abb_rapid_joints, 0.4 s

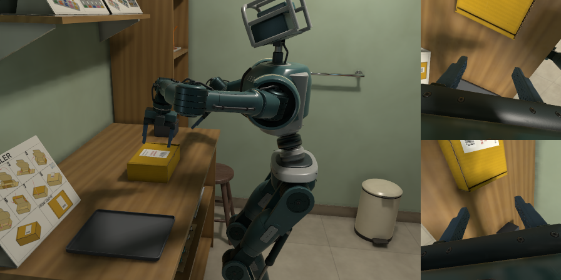R joints 64 41 -70 143 36 -107 -6, 396 -132 193, 66 -1 -75, 75 -1 66, 80. L joints 103 45 -101 113 89 -81 -12, 449 166 190, 17 0 -99, -97 -17 -17, 80. Torso joints 395. Base. Camera 111 1383 649, 11 -94 -34, -99 -12 2
T_ROB_R: MoveAbsJ [63.8,41.2,-70.2,142.9,36.1,-107.2,-5.8], vmax, fine, tool0;
T_ROB_R: g_MoveTo 80.4;
T_ROB_L: MoveAbsJ [103.1,44.8,-101.0,113.1,88.7,-81.1,-12.0], vmax, fine, tool0;
T_ROB_L: g_MoveTo 79.9;
Set_torso [395.0];
Set_base [0.0,0.0,0.0];

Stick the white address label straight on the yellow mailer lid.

Stop;
